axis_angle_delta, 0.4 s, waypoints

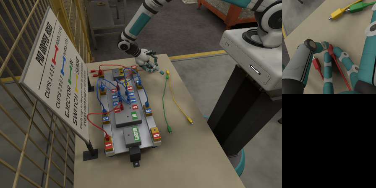R 422 -283 24, -69 1 -73, 73 -1 -69, 15, tips 0 -14 147, 111 -36 131, 13 11 149, -12 11 149, -113 -36 129. Base. Camera 696 521 668, -16 -67 -73, -97 22 1

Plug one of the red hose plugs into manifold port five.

position: 0.0 -0.1 3.5; gripper: 0.0; thumb: 0.0 0.0 0.0; index: 0.3 -0.1 -0.3; middle: -1.2 -0.1 -0.5; ring: 1.2 -0.1 -0.4; little: 0.0 0.0 0.0
base: 0.0 0.0 0.0
